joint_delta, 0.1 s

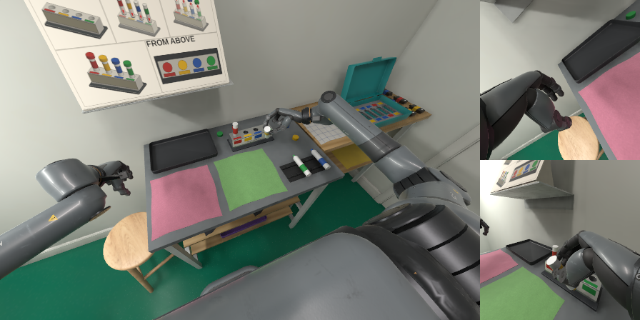R joints 7 63 -2 91 122 -55 -25, 570 -341 953, 4 69 -72, 89 30 34, 15, tips 17 32 123, 25 65 124, 6 62 124, -13 42 57. L joints 29 74 -49 129 33 -66 69, 533 218 921, 0 0 -100, -100 -1 0, 48, tips 17 -15 124, 26 -79 125, 6 -79 124, -13 -40 67. Torso joints 662. Base. Head -22 51. Camera 121 -29 1411, 58 -24 -78, -37 -93 0

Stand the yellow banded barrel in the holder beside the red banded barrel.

R519505475492514550579485t504528488i499485495m500486493r500500500 L501501501501502499500501t500501500i500500500m500500500r500500500 T499 B500500500
